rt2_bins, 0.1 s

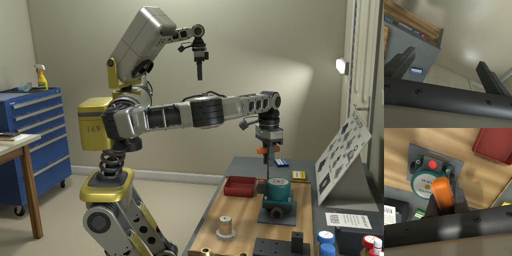R 524 -143 177, 0 0 -100, -26 97 0, 17. L 311 448 404, 0 0 -100, 0 100 0, 110. Base. Camera 288 -1325 615, -1 97 -25, 100 0 -4

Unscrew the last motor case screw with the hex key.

0 128 128 128 128 128 89 255 128 128 128 128 128 128 0 128 128 128
